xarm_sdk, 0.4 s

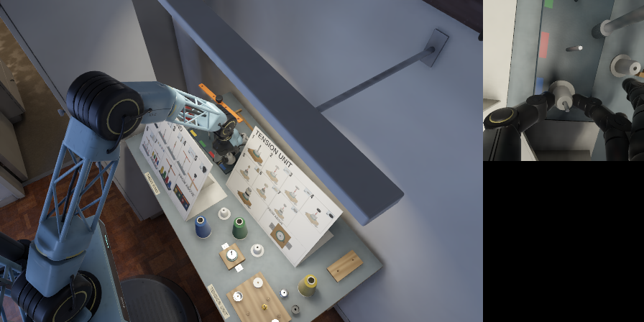R 690 339 882, 12 13 -98, 94 30 15, 22, tips 0 -24 175, 30 95 176, 0 21 178, -30 95 176. Base. Camera 419 -375 1982, 23 51 -83, 90 -44 -2
arm.set_servo_cartesian([689.7, 339.3, 882.5, 171.1, -4.8, 108.7])
arm.set_gripper_position(122)
arm.move_thumb(0.0, -23.9, 175.5)
arm.move_index(30.3, 94.7, 176.1)
arm.move_middle(0.0, 21.3, 177.8)
arm.move_ring(-30.3, 94.8, 176.2)
base.move(0.0, 0.0, 0.0)

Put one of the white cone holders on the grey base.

arm.set_servo_cartesian([689.8, 339.7, 870.9, 170.9, -4.9, 108.7])
arm.set_gripper_position(41)
arm.move_thumb(0.0, -12.6, 171.6)
arm.move_middle(0.0, 4.9, 172.3)
base.move(-0.1, 0.1, 0.0)
